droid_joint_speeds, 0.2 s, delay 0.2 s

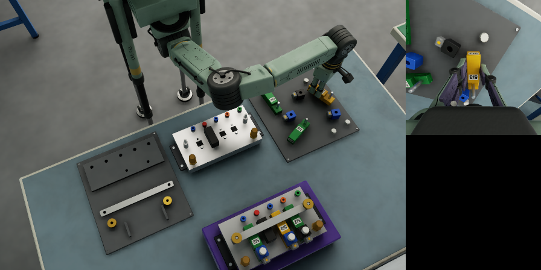R joints -1 109 -86 91 -71 93 71, 577 399 45, 0 0 -100, -39 92 0, 25. Torso joints 574. Base. Camera 1079 -246 1149, -41 17 -90, 41 91 -2

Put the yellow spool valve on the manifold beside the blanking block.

[0.55, 0.21, 0.33, 0.31, 0.27, 0.15, 0.14, 1.00, 0.000, 0.000, 0.000, 0.00]
